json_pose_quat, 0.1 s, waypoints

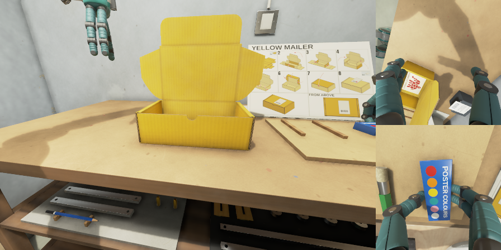R 628 -442 29, 0 -1 -100, 99 15 0, 46, tips 0 -33 145, 12 30 147, -12 30 147. L 584 313 209, 0 0 -100, 89 45 0, 126, tips 0 75 145, 12 -74 147, -12 -74 147. Base. Head 10 20. Camera 188 16 158, 93 16 -34, 17 -99 0
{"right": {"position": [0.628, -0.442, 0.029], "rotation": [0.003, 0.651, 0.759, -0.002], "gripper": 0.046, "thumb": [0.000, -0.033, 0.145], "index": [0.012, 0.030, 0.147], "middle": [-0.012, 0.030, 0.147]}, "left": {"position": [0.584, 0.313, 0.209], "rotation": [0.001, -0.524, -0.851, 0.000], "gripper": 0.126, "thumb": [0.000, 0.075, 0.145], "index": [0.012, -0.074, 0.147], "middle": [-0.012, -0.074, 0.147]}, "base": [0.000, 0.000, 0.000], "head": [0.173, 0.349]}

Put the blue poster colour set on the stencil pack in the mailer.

{"right": {"position": [0.628, -0.442, 0.037], "rotation": [0.003, 0.652, 0.758, -0.003], "gripper": 0.029, "thumb": [0.000, -0.011, 0.139], "index": [0.012, 0.013, 0.143], "middle": [-0.012, 0.013, 0.143]}, "left": {"rotation": [0.001, -0.521, -0.853, 0.001], "thumb": [0.000, 0.074, 0.145], "middle": [-0.012, -0.073, 0.147]}, "base": [0.000, -0.001, 0.000], "head": [0.164, 0.351]}
